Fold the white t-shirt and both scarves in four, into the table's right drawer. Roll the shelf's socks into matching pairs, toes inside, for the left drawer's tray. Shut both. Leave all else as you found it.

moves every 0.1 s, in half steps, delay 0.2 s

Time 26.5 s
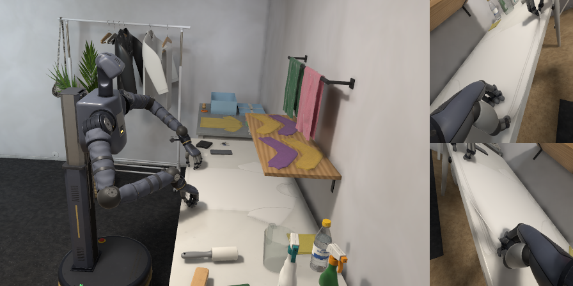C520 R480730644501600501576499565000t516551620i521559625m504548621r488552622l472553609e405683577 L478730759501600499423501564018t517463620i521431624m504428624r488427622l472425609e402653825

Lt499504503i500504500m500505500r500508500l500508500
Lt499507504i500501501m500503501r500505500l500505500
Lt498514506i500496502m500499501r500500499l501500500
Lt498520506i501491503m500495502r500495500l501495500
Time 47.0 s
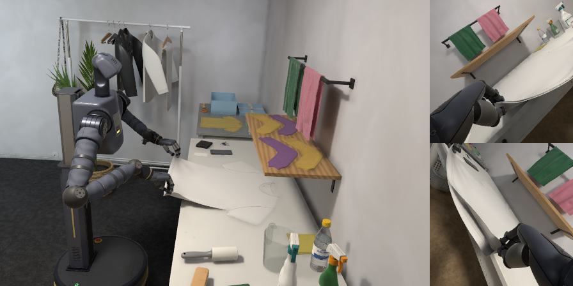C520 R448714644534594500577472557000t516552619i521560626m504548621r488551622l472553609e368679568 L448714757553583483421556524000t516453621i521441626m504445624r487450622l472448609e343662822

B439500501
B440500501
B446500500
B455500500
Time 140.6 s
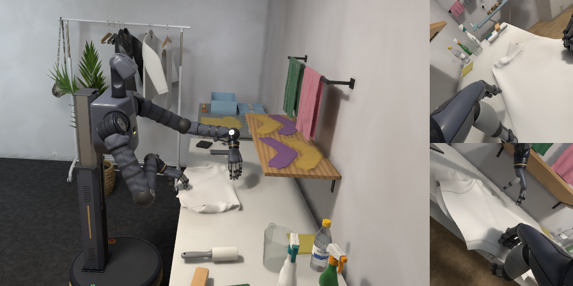C520 R465732692531595503595469510045t515517624i521576625m504576625r487577622l473580609e431701612 L535715707501600500491500600096t515510624i521400626m504395625r487395622l472397603e464670768

R500512502505500472500 L500520484500502500500
R500512504503500472500e488492463 L500522484
R500514504503500472500e491492467 L500522484
R500514502503500470500e489494469 L498522484
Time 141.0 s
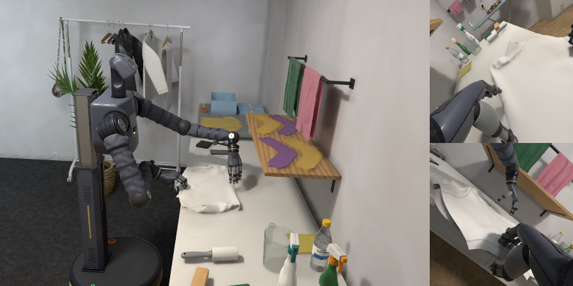C520 R466733692550586505586449509045t515517624i521577625m504577625r487577622l473580609e428702611 L535719703501600500492500600096t515510624i521400626m504395625r487395622l472397603e465671764

R498512502503500470500e487494471 L498520484
R500512502503500472500e488496475 L498520484
R500512504503500474500r500497500l500497500e490496477 L499520486500502500500
R500508504502500484500t501508499i500496499m500497499r500494500l500494500 L499518492
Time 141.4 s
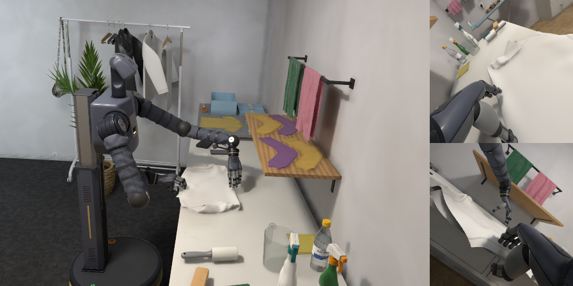C520 R466734692568573507573432507045t515517624i521577625m504577625r487577622l473580609e426703612 L535723699501600500492500600096t515510624i521400626m504395625r487395622l472397603e465672761

R502502502t500503500i500496500m500496500r500497500l500498500 L500510498
R502500502t500508499i500495499m500497499r500496500l500496500 L500510502
R502498504500500500500t501520496i500489499m500494499r500497500l500496500 L500508502
R502498504t500500501i500499500m500499500l500496500 L500508502
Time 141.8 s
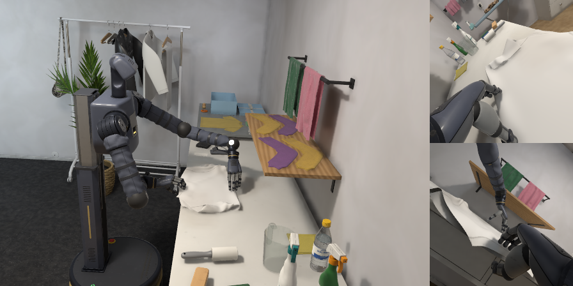C520 R467735692575566507566425507038t515521624i521574625m504574625r487573622l472576609e426704613 L535725697501600500493500600096t515510624i521400626m504395625r487395622l472397603e465672759

R502498502t501509498i500494499m500496499r500496500l500496500 L500508502
R502500502t502521492i499486496m501491498r500495500l500495500 L500508502
R502500502t505539480i499477492m501486496 L500508502
R500498504t504533483i499480493m501488497r500496500l500496500 L500508502
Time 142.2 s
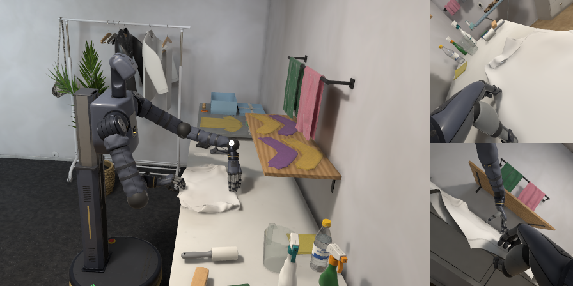C520 R467734692575566507566425507024t516530623i521568624m504570624r487569622l472571609e426704613 L535727697501600500493500600096t515510624i521400626m504395625r487395622l472397603e465673759

R500502502t503524487i500481493m500490497r500496500l500496500 L498508502
R500506502i500480493m500490497r500496500l500496500 L500508502
R502506502t503522487i500478492m500489497r500496500l500496500 L500508502
R502506502t503523486i499477492m500489497r500495500l500496500 L500508502
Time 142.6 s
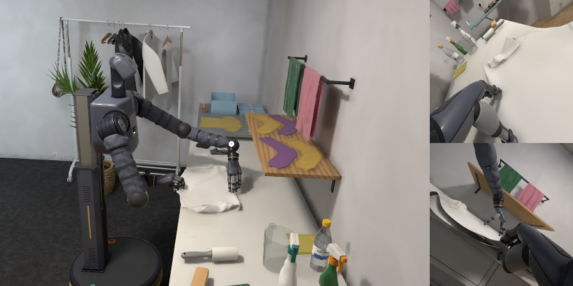C520 R467732692575565508565424506000t518548618i521563623m504563623r487564622l472565609e426704613 L535728697501600500493500600096t515510624i521400626m504395625r487395622l472397603e465673758

R500504502m500488497
R500504502t502525485i497477491m500488496r500495499l500497500 L500506502
R502504502t502526484i496476490m501488495l500497500 L500508502
R502504502m501487495r500496499 L500508502i500496499
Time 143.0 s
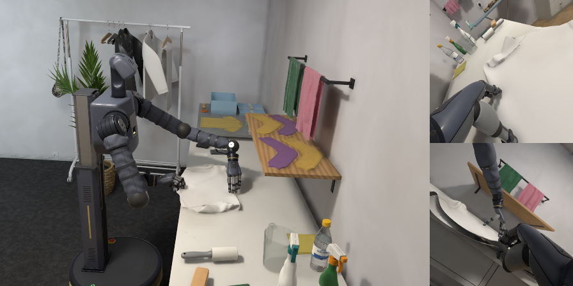C520 R467731692575566508565425507000t519547619i524562625m504561625r487561623l472561609e426704613 L535729697501600500493500600096t515510624i521400626m504395625r487395622l472397603e465673758

R502502502t504527484i499475490r500496499l501498500 L500508502i500495499
R502502502t503527483 L500510502m500501500
R502502502t503528482i497474489m500487494r501496499l500498500 L500512502i500496499
Rt501529482m500486494r501495499
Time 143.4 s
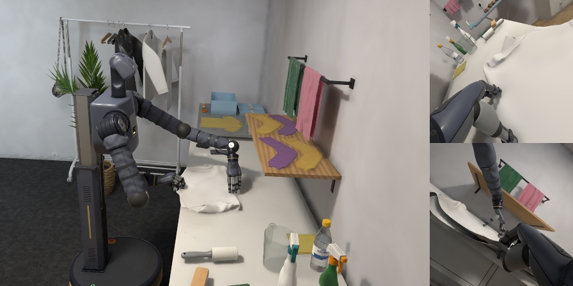C520 R468731692575566507565425507000t520547619i526561625m505560625r487558622l472558609e427703613 L535729697501600500493500600096t515510624i521397625m504395625r487395622l472397603e464673758

Rl500498500
Ri498473488 Li500501500
Rt504530481m501487494 Lt501500500i500501500
hold
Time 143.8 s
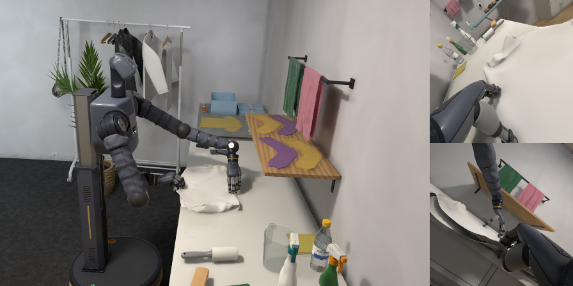C520 R468731692575566507566425507000t517547620i519562625m504559625r487556622l472556610e427703613 L535729697501600499493501600096t515511623i521395624m504396625r487395622l472397603e464673757

Ri498472488l500499500 Lt501499500
Rr500496499
Rm500486494
Rt503531480 Li500497499m500499500
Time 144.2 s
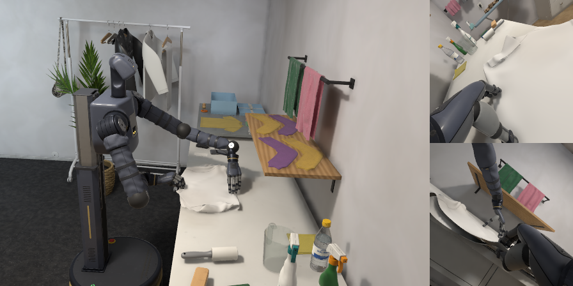C520 R468731692575566507566425507000t518547620i522562626m504559625r487556622l472555610e427703613 L535729697501600499493501600096t516511623i521398625m504396625r487395622l472397603e464673757

Ri498471487l500499500
Rr501496499 Lt500499501i500497499
Li500497499
Rt504532480 Lt500496501i500500499m500502501r500502500l500502501
hold
Rr500496499l500499500 Lt500495501i500504500m500505500r500504500l500503502
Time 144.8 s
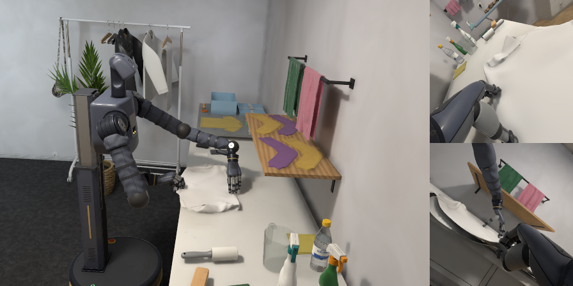C520 R468731692575566507565425507000t517546620i520561626m503558625r487556623l472554610e427703613 L535729697501600499493501600096t515510624i521396625m504396625r487395622l472397603e464673757

Rm502486493 Lt500489503i500503501m500503501r500505500l500503502
Rt504532479i499470486r501491496 L500510504t500475503i500509502m500507501r500505500
Lt501464501i500515503m500509501l500503501
Rr502491496 Lt501468499m500509500
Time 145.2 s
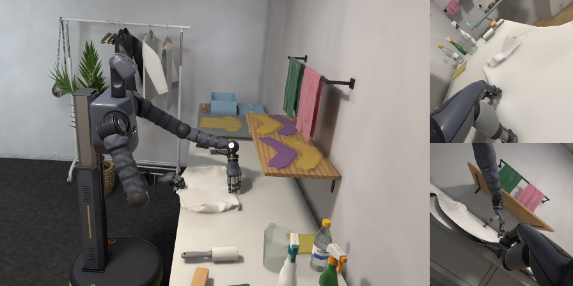C520 R468731692575566507565425507000t518547620i520562626m504558626r487555623l472554610e427703612 L535729697501600499493501600091t515505625i521400626m504398625r487400622l472400605e465673757

Rr501493497 Lt502464493i499518501m500510499r500502500l500501501
Lt502471490i499520499m500520498r500506500l500504502
Lt502485493i500516498m500515498r500505500
Lt499514502i500502498m500501500r500502500l500502501
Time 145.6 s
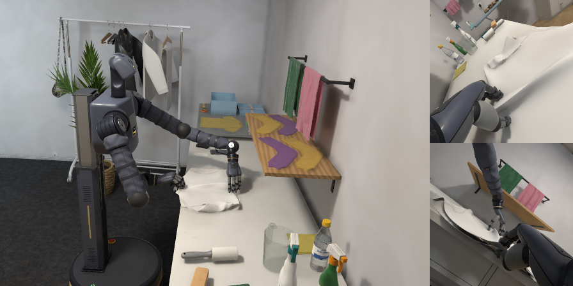C520 R468731692575566507565425507000t518547620i521562627m505558625r487553622l472553610e427703612 L535729697501600499493501600038t516465624i521414629m504411625r488403622l472402606e465673757

Lt498540506i500487498m500485501r500498500l500498499
L499512508t498543505i500483498m500483501
Lt499538499i500483498m500487500
Lt500527496i500488498m500491500
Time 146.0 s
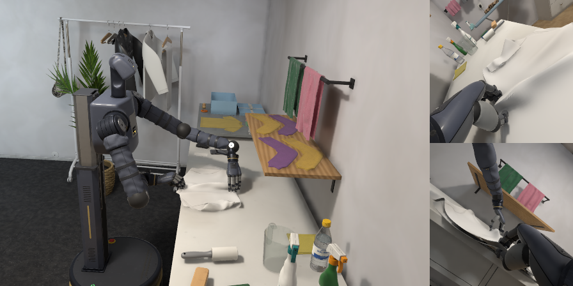C520 R468731692575566507565425507000t518547620i521562627m505558625r487553622l472553610e427703612 L535729697501600499493501600050t515479625i521415627m504413625r488406622l472405607e464673758

Lt500518496i500492498
Lt500508498i500496499m500498500l500502501
Lt500487503i500506501m500503501r500505500l500505502
Lt501465503i500517502m500508500
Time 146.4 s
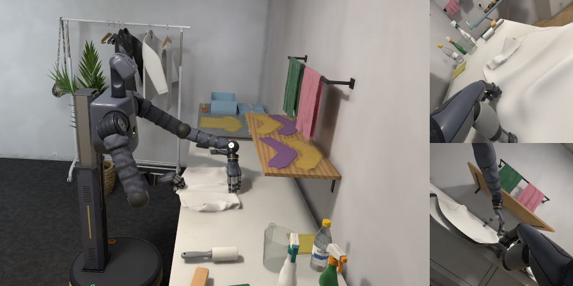C520 R468731692575566507566425507000t518547620i521562627m505558625r487552622l472553610e427703612 L535729697501600500493500600096t515513622i521401624m504403625r488405622l472404606e464673758

Lt502448498i500526501m500513500
Lt503451492i500526499m500514499r500502500
Lt503463488i500525496m500516498r500508500l500507501
Lt502481492i500523495m500518498r500515500l500513501
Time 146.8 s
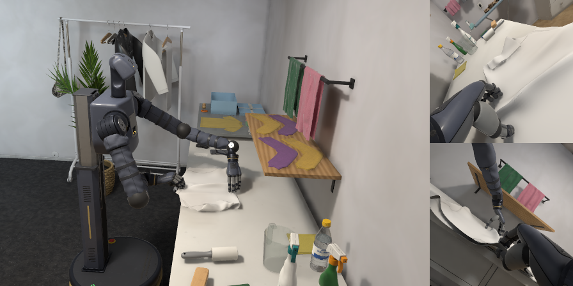C520 R468731692575566507566425507000t518547620i521562627m505558625r487552622l472553610e427703612 L535729697501600500493501600045t515475624i521417626m504413625r488410622l472408608e464673758

Lt500496498i500513497m500511499r500512500l500510501
L502506504t498518506i500496501m500497501r500501500l500501501
Lt498536508i500482502m500484503r500491500l500492500
Lt498539507i500479502m500482503r500489500l500490499
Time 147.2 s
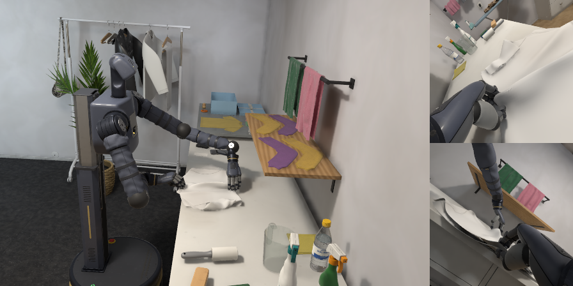C520 R468731692575566507566425507000t518547620i521562627m505558625r487552622l472553610e427703612 L535730697501600500493500600007t517454617i521433624m504431623r488423622l472420609e465673757

Lt499535502i500479501m500484502
Lt499524498i500484499m500489500
Lt500516498i500489499m500493500
Lt500499500
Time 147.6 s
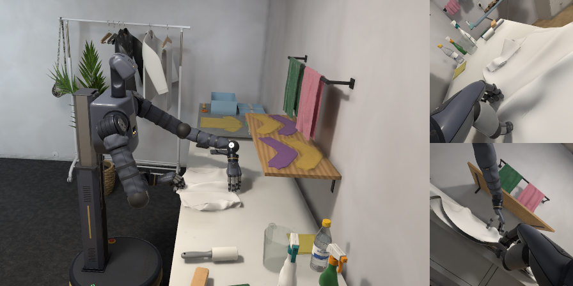C520 R468731692575566507566425507000t518547620i521562627m505558625r487552622l472553610e427703612 L535729697501600500493500600068t515495625i521413626m504412626r488412622l472409609e465673757

Lt501483502i499507501m500504500r500504500l500504501
Lt502463499i499520500m500510499
Lt503451491i499529498m500515498
Lt503459489i500526497m500515498r500505500l500504500
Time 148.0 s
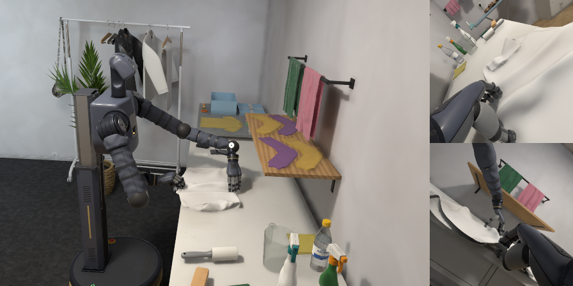C520 R468731692575566507566425507000t518547620i521562627m505558625r487552622l472553610e427703612 L535729697501600500493500600071t515495625i521409625m504410625r488413622l472411609e465673757

Lt502476491i500522496m500516499r500512500l500512500
Lt500496499i500512498m500513500r500514500l500515500
Lt499505502i500506499m500506500r500511500l500509500
Lt498518506i500495501m500494501r500499500l500499500
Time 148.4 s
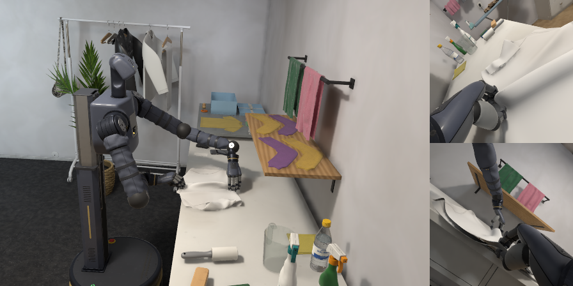C520 R468731692575566507566425507000t518547620i521562627m505558625r487552622l472553610e427703612 L535729697501600500493500600007t518454617i521434624m504429623r488422622l472421610e465673757

Lt498531507i500484502m500485502r500489500l500489500
L499506506t498531505i500481502m500484502r500487500l501490499
Lt499527502i500481501m500486501r500491499l501492499
Lt500518499i500486499m500491500l500496499
